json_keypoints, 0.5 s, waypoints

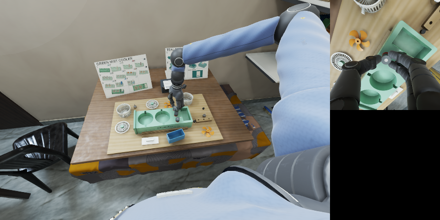R 679 -276 922, 0 0 -100, -94 -33 0, 16, tips 0 -20 176, 15 17 177, -15 20 177. Base. Head -18 50. Camera 130 -31 1594, 61 -19 -77, -30 -95 0
{"arm": {"points": [679.3, -276.6, 1041.7, 696.3, -270.1, 921.7, 662.1, -282.1, 921.7], "thumb": [0.0, -20.0, 175.7], "index": [15.2, 17.1, 177.1], "middle": [-15.2, 20.2, 177.2]}, "base": [0.0, 0.0, 0.000], "head": [-0.307, 0.867]}

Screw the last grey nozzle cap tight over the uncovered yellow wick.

{"arm": {"points": [677.1, -277.1, 1040.0, 685.4, -283.3, 920.0, 668.5, -270.4, 920.1], "thumb": [0.0, -10.8, 172.4], "index": [15.2, 10.3, 175.3], "middle": [-15.2, 11.2, 174.2]}, "base": [0.0, 0.1, 0.000], "head": [-0.309, 0.867]}
